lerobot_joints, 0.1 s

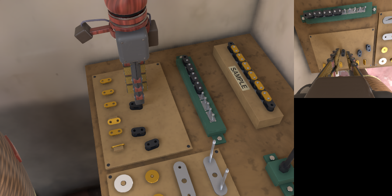R joints 8 18 36 108 -1 16 22, 470 -58 821, 1 0 -100, -49 -87 0, 23. Torso joints 246. Base. Camera 249 -407 1281, 37 53 -76, 78 -62 -6
{"j1.pos": 7.5, "j2.pos": 18.5, "j3.pos": 36.3, "j4.pos": 108.3, "j5.pos": -0.6, "j6.pos": 16.4, "j7.pos": 22.4, "grip.pos": 18, "t1.pos": 245.5, "forward.pos": 0.0, "left.pos": 0.0, "turn_left.pos": 0.0}

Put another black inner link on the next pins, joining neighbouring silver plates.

{"j1.pos": 7.3, "j2.pos": 18.4, "j3.pos": 37.4, "j4.pos": 109.2, "j5.pos": 0.8, "j6.pos": 14.4, "j7.pos": 28.2, "grip.pos": 18, "t1.pos": 245.5, "forward.pos": 0.0, "left.pos": 0.0, "turn_left.pos": 0.0}
